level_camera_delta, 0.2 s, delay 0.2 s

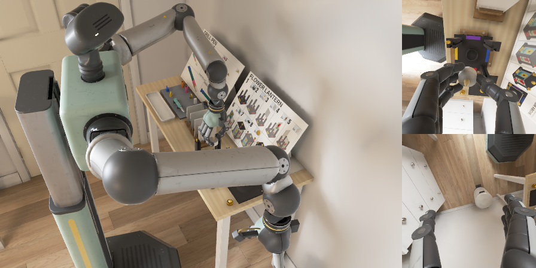R 164 854 492, 0 100 0, -24 0 97, 126, tips 0 -75 145, 23 74 147, 0 74 147, -23 74 147. L 50 1036 1122, -4 100 -3, 90 5 42, 32, tips 0 22 145, 23 -17 145, 0 -27 147, -23 -18 145. Base. Camera 1209, 0 67 74, 100 0 0

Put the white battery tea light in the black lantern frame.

R501501499500500500500 L500533514500498501485t500496499i500498501m500510498r500499500 B500500500
